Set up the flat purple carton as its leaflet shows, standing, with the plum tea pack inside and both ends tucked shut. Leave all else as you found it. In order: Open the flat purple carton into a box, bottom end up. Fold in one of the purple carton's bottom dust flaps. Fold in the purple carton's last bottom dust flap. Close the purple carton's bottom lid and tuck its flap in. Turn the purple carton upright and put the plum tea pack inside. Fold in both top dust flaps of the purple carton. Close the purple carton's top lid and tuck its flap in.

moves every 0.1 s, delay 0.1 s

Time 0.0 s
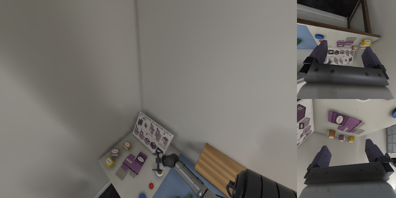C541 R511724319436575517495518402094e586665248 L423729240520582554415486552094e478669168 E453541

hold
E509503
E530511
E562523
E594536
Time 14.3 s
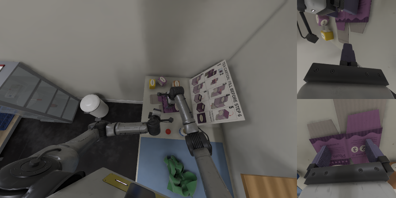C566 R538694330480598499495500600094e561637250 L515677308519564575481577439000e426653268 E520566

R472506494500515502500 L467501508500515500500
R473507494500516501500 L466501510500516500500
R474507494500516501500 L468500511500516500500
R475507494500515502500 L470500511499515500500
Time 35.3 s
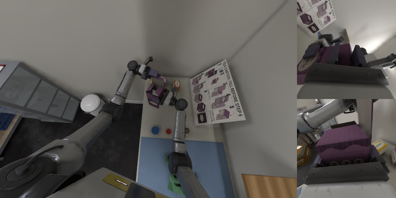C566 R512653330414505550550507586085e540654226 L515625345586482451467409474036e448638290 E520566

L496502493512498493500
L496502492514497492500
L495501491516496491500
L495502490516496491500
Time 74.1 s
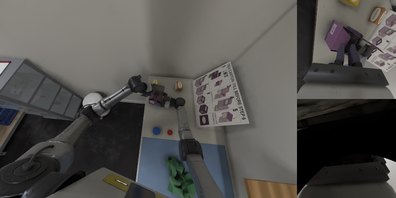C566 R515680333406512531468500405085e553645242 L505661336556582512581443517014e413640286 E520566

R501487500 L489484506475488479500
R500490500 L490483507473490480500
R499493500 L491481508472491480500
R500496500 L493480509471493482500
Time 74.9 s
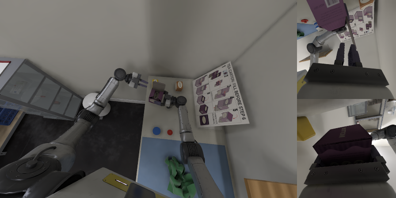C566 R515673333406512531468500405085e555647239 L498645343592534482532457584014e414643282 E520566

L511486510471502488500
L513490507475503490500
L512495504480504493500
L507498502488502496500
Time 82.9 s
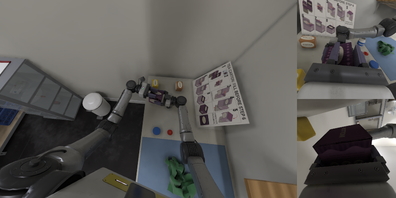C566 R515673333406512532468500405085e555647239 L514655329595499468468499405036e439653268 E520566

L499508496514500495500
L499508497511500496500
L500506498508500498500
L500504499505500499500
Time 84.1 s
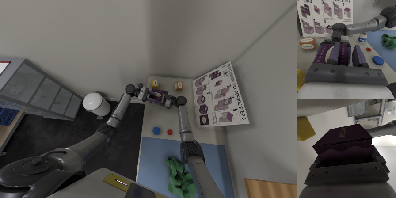C566 R515673333406512531468500405085e555646239 L512659323595499468469509406036e437655263 E520566

L499505498502500499500
L499506498503500499500
L500506499503500499500
L500505499502500499500
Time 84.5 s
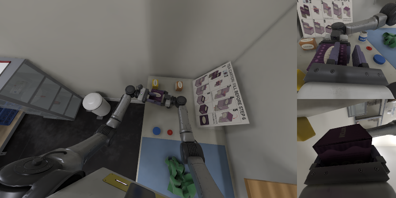C566 R515673333406513531469500405085e555647239 L512661323595499469469513406036e437656262 E520566

L500503499501500500500
L499501500
L496497501496500502500
L491491503493500503500
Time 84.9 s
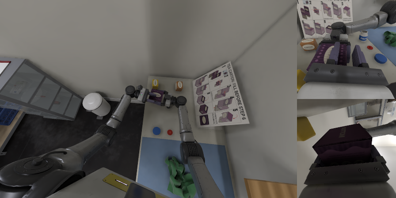C566 R515673333406513531468500405085e555646239 L512661323595499469469513406036e437656262 E520566

L481487506493500503500
L474485508494501502500
L481491506496501501500
hold
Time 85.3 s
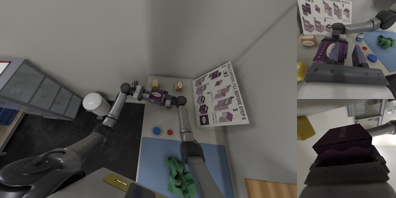C566 R515673333406512531468500405085e555646239 L503656325595500468468504405036e432655263 E520566

L501500500
hold
L499498500499500500540
R500501500500500501500 L494491502496500501540
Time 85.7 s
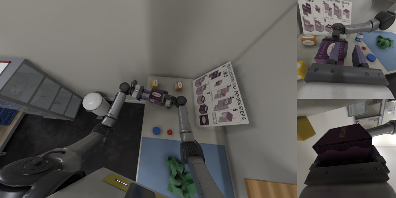C566 R515673333406512531468500405085e555646239 L503655325595499468468503405036e431655264 E520566

R501502500 L490484503492500503540
R500505501 L486479505489500504540
R500509501 L484477506488500504540
R500513500 L482475506487500504540
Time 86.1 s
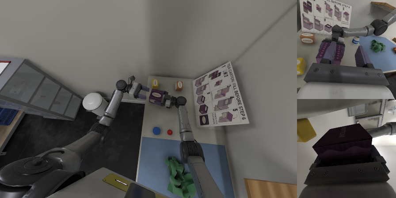C566 R515675333406511531468500405085e554646241 L497647327595500468468487406062e427654265 E520566

R500514500 L481475506487500504500
R500514500 L481477506488500504500
R500512500 L483479506489500503500
R500510500 L486483505490500502500
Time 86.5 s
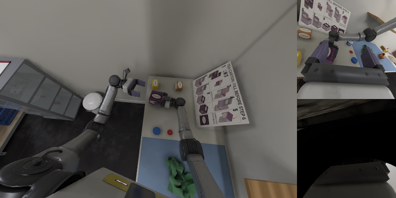C566 R515681333406511531468500405085e554644243 L490638330595500468470470410093e422653267 E520566

R500508500 L489488504493500502500
R500506500 L494493502496501501500
R500503500
R500501501 L501501500500500500500
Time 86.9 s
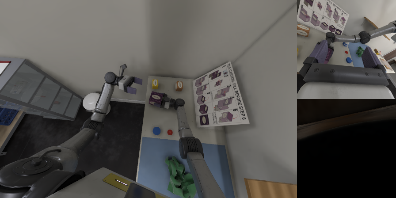C566 R515684333406511531468500405085e553643245 L486633331595499468470461413093e419651270 E520566

R500501500
L500500500
hold
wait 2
R500501500500500500509
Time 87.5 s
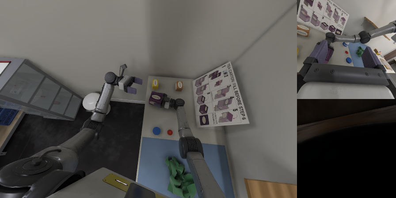C566 R515684333406511531468500405085e553642246 L486633331595499468470461413093e419651270 E520566

hold
R500501500
hold
hold
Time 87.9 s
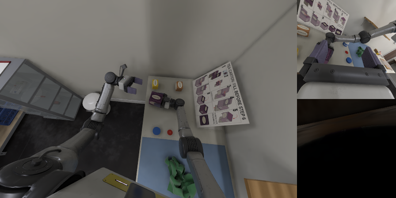C566 R515684333406510531468500405088e553642246 L486633331595499468470461413093e419651270 E520566

hold
R501492500
R502478500
R502464499
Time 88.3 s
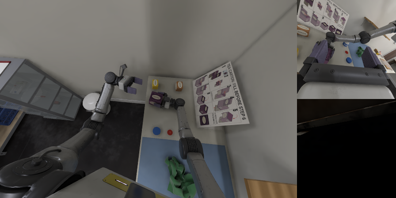C566 R515682333406511531468500405094e553643245 L486633331595499468470461413093e419651270 E520566

R503453499
R503448499
R504447500e512503492 L500500500
R505460505
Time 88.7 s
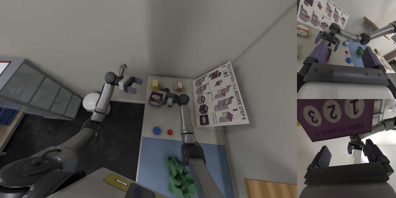C566 R517661333406511532468500405094e556648237 L486633331595499468470461413093e419651270 E520566

R508480513501500501500
R508494514
hold
hold
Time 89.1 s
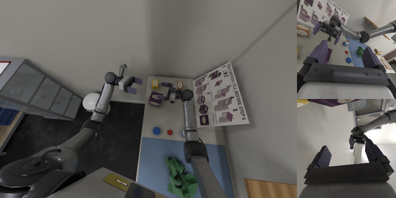C566 R519653337406510532468500405094e559645240 L486633331595499468470461413093e419651269 E520566

R500501500
hold
hold
R500500500
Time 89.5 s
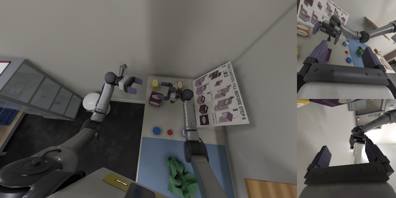C566 R519653337406510532468500405094e559645241 L486633331595499468470461413093e419651269 E520566

hold
hold
hold
hold
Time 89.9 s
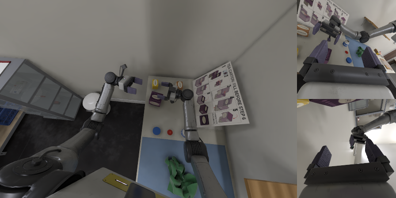C566 R519653337406510532468500405094e559645241 L486633331595499468470461413093e419651269 E520566

hold
hold
hold
hold
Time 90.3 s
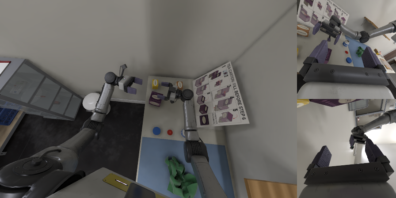C566 R519653337406510532468500405094e559645241 L486633331595499468470461413093e419651269 E520566

hold
hold
hold
hold
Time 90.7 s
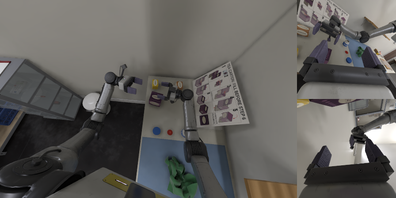C566 R519653337406510532468500405094e559645241 L486633331595499468470461413093e419651269 E520566

done
